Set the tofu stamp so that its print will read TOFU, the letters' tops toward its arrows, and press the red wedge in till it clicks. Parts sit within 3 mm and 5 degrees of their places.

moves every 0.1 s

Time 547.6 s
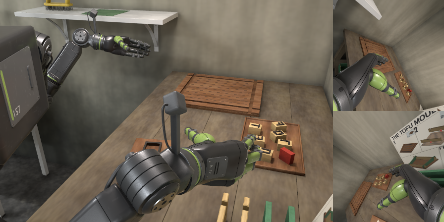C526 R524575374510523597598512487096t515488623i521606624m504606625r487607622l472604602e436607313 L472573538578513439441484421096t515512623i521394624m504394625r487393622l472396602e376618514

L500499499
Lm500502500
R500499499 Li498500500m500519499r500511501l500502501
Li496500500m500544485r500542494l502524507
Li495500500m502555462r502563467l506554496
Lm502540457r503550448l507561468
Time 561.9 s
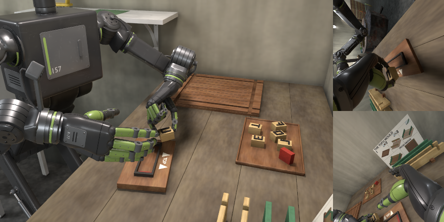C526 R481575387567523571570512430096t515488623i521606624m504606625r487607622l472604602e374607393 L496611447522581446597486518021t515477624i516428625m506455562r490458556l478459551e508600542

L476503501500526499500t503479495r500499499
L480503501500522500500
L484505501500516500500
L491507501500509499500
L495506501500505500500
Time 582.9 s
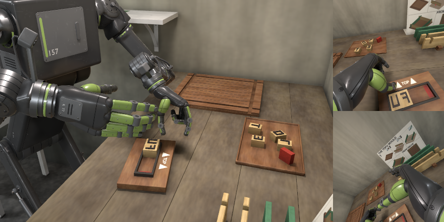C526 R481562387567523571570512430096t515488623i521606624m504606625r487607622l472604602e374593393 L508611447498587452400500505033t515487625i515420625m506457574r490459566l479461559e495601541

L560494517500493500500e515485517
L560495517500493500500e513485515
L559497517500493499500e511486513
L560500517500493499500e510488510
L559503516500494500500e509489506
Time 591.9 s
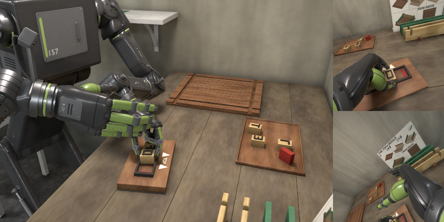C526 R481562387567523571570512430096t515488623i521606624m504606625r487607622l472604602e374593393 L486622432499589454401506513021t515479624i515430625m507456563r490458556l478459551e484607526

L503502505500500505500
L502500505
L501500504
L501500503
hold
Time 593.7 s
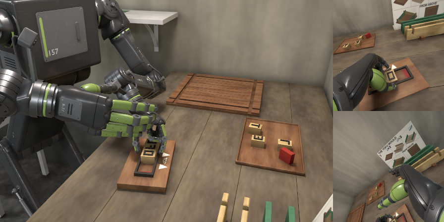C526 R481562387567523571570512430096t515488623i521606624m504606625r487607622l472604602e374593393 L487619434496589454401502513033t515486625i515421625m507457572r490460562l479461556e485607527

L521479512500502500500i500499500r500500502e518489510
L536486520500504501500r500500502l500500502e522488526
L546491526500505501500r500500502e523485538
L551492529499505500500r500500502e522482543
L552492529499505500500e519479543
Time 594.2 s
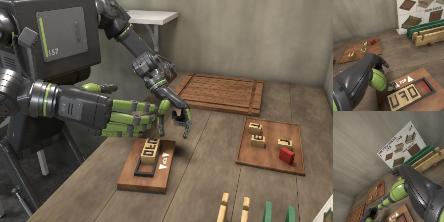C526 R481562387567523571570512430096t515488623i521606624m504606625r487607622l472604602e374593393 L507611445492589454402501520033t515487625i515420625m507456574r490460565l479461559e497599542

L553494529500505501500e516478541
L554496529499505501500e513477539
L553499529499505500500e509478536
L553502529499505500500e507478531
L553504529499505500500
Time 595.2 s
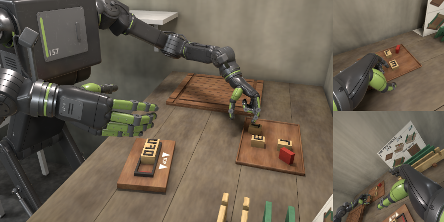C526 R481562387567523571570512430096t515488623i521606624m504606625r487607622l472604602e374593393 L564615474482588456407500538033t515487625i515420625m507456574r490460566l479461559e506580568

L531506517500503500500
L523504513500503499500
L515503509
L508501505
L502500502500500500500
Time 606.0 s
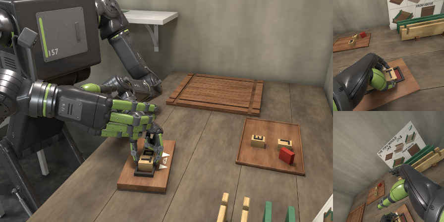C526 R481562387567523571570512430096t515488623i521606624m504606625r487607622l472604602e374593393 L485622426494588452401501513023t516480624i515428625m507455563r490457556l478458551e481608522

Lt500504500i500496500
hold
Li500497500m500500502r500501501l500501501
Lm500501506r500501502
L500497501t499503500i500496500m500502507r500502506l500501504
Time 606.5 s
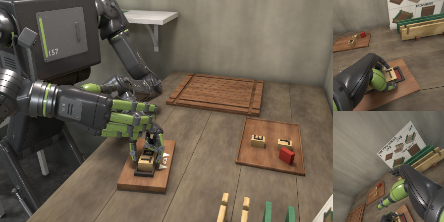C526 R481562387567523571570512430096t515488623i521606624m504606625r487607622l472604602e374593393 L485623426494588452401501513029t516484624i515423625m507456565r490458557l478459551e481608522

L500491502m500501507r500501504
L502485502m499500505r500501507l501501506
L509480502502502500500m499499504r500501505
L518477503506505499500r500501503l501501504
L535481504511509498500r500500502l500500502
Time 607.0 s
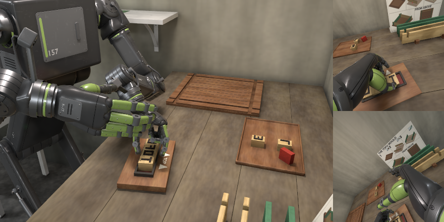C526 R481562387567523571570512430096t515488623i521606624m504606625r487607622l472604602e374593393 L489615427493590456401501516033t515486624i515420625m506456574r490460565l479461558e485605519

L549489504515513497500r500500501e534473499
L556491504517515495500e536468501
L559491505517516494500e533467500
L559491506517516493500e528468499
L558494506517516492500e523469498
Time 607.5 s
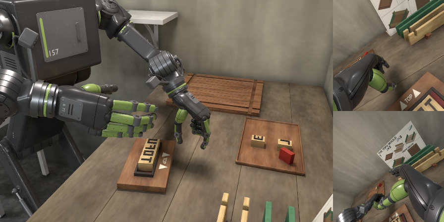C526 R481562387567523571570512430096t515488623i521606624m504606625r487607622l472604602e374593393 L519610429495599488410500543033t515486624i515420625m506456574r490460566l478461560e503589519

L558496506516516491500
L558499506515516490500
L558502506515516488500
L557505506514516487500
L557507506513516486500
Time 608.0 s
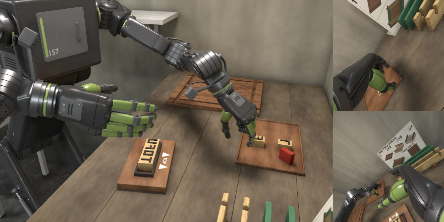C526 R481562387567523571570512430096t515488623i521606624m504606625r487607622l472604602e374593393 L552611433515598517427500568033t515486624i515420625m506456574r490460566l478461560e510575516

L555509506512516486500
L551509506511515486500
L546509506509514487500
L537508505507512488500
L529506504505509490500
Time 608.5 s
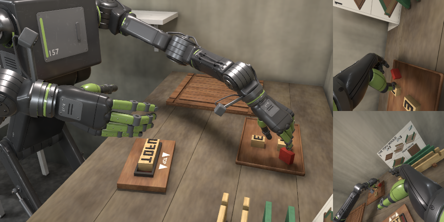C526 R481562387567523571570512430096t515488623i521606624m504606625r487607622l472604602e374593393 L580615436542586528446499584033t515486624i515420625m506456574r490460566l478461560e511569511

L519504503503506493500
L511502502501504495500
L505501502
L501501502500501499500
L500500501
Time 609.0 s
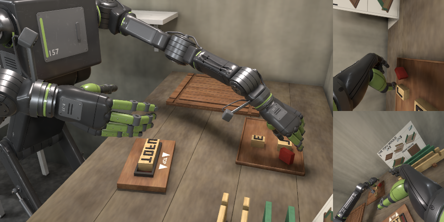C526 R481562387567523571570512430096t515488623i521606624m504606625r487607622l472604602e374593393 L587616437550582527452500588033t515486624i515420625m506456574r490460566l478461560e510568509

hold
hold
hold
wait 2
L498499502
hold
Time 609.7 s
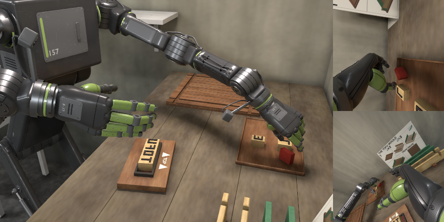C526 R481562387567523571570512430096t515488623i521606624m504606625r487607622l472604602e374593393 L587616437550582527452500588033t515486624i515420625m506456574r490460566l478461560e510568508

hold
L499499501
L497504501
L495508500
L496512500
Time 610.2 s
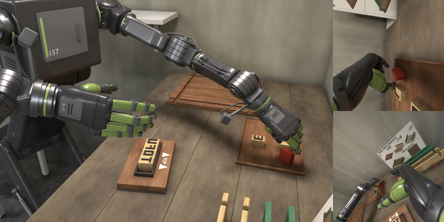C526 R481562387567523571570512430096t515488623i521606624m504606625r487607622l472604602e374593393 L586619436550582527452500588033t515486624i515420625m506456574r490460566l478461560e510569508

L498513501
L498512501501500500500
L499509501
L499505501
L499501502
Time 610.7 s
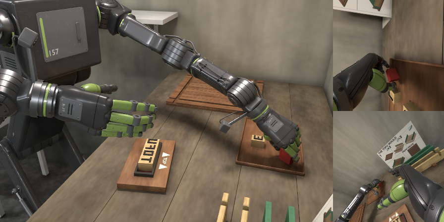C526 R481562387567523571570512430096t515488623i521606624m504606625r487607622l472604602e374593393 L585625436550582528452499588033t515486624i515420625m506456574r490460566l478461560e508571506

hold
Lt500495500i500505500
hold
Lt500495500i500505500
Lt500496500i500504500
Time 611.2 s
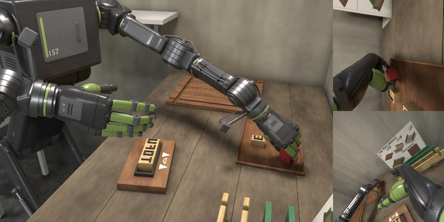C526 R481562387567523571570512430096t515488623i521606624m504606625r487607622l472604602e374593393 L585625436550582528452500588026t515481624i515425625m506456574r490460566l478461560e508571506

Lt500496500i500504500
Li500504500
Lt500501500i499500500
Lt500493499i500507499m500500499r500500499l500500499
Lt501485497i502514497m501500497r500500497l501500497
Lt501480495i502519495
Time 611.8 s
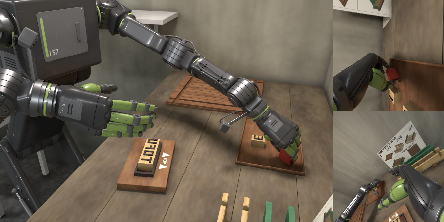C526 R481562387567523571570512430096t515488623i521606624m504606625r487607622l472604602e374593393 L585625436550582528452500588021t516478624i515428625m506456572r490460565l479461558e508571506

Li502519495m500500497r500500497l501499497
L499498501t501480495i502520495m500500497r500500497l501500498
L499492501m500500497r500500497l500500498
L499484501m500500497r500500497l500500498
L497474502500501500500
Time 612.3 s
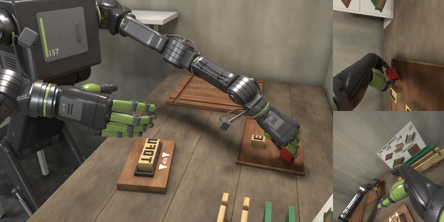C526 R481562387567523571570512430096t515488623i521606624m504606625r487607622l472604602e374593393 L585622436550582528452500588020t515478624i515428625m507456568r490460560l479460554e509570507

L491470501500505500500m500500497r500499497l500499498e511491516
L477474498500514501500
L463482497501522501500m500500497l500499498
L454487496502527501500m500499498r499499498
L451490495503530501500
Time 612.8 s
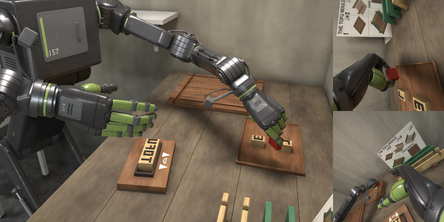C526 R481562387567523571570512430096t515488623i521606624m504606625r487607622l472604602e374593393 L571610434557581513480498598020t515478624i515429625m506456564r490459557l479459552e514570522

L450491494503531501500
L450492494502531501500m500500499r500498499l500499499
L450492494502531501500
L450493494502531501500
L451495494502530500500
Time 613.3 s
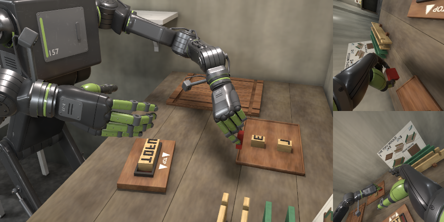C526 R481562387567523571570512430096t515488623i521606624m504606625r487607622l472604602e374593393 L544605429556581484537493593021t515478624i515429625m506455562r490457556l478458550e516569532

L451497494502530500500
L452498494502531500500e501496496
L452499493502531499500
L452501493502531499500
L452503493501531499500
